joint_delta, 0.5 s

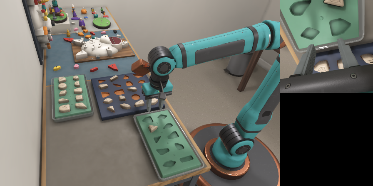R joints 9 -10 114 0 76 80, 537 -77 80, -1 -1 -100, 100 2 -1, 43. Base. Camera 824 493 673, -27 -72 -64, -95 31 6

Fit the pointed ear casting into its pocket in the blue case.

R415521488504487584500 B500500500
